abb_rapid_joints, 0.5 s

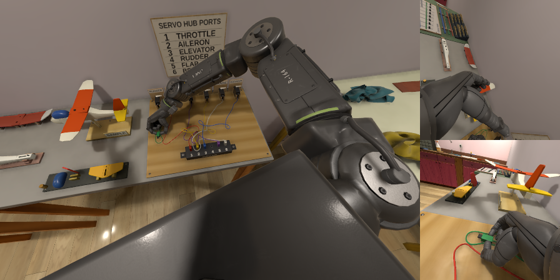R joints 96 20 -128 84 -17 29 138, 477 31 -2, -44 24 -87, 47 88 0, 4, tips 15 27 91, 15 50 92, 5 36 62, -8 34 55, -18 33 50. L joints -12 106 42 141 -111 60 -12, 460 212 361, 68 -69 -25, -56 -71 43, 81, tips 13 10 103, 18 -89 104, 3 -89 105, -11 -90 102, -24 -88 86. Torso joints 704. Base. Head -26 60. Camera 112 -27 491, 44 -21 -87, -43 -90 0
T_ROB_R: MoveAbsJ [95.5,20.0,-128.0,83.8,-17.3,29.4,138.0], vmax, fine, tool0;
T_ROB_R: g_MoveTo 3.9;
T_ROB_R: Set_thumb [14.8,26.7,90.5];
T_ROB_R: Set_index [15.1,50.0,92.1];
T_ROB_R: Set_middle [5.2,36.4,62.2];
T_ROB_R: Set_ring [-8.2,33.7,55.5];
T_ROB_R: Set_little [-18.2,33.0,50.2];
T_ROB_L: MoveAbsJ [-12.2,106.2,42.5,140.7,-110.9,59.7,-12.3], vmax, fine, tool0;
T_ROB_L: g_MoveTo 80.6;
T_ROB_L: Set_thumb [12.6,10.3,103.3];
T_ROB_L: Set_index [17.8,-89.0,104.3];
T_ROB_L: Set_middle [3.3,-89.5,105.3];
T_ROB_L: Set_ring [-10.6,-90.1,102.1];
T_ROB_L: Set_little [-23.7,-87.9,85.7];
Set_torso [703.9];
Set_base [0.0,0.0,0.0];
Set_head [-25.6,60.3];

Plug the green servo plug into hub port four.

T_ROB_R: MoveAbsJ [98.0,23.6,-124.2,88.2,-19.9,30.1,131.0], vmax, fine, tool0;
T_ROB_R: g_MoveTo 0.0;
T_ROB_R: Set_thumb [15.3,33.3,88.0];
T_ROB_R: Set_index [16.4,43.0,88.8];
T_ROB_R: Set_middle [5.2,36.4,57.5];
T_ROB_R: Set_ring [-8.2,33.7,52.0];
T_ROB_R: Set_little [-17.6,33.0,46.8];
Set_base [0.1,-0.1,0.0];
Set_head [-25.5,60.2];
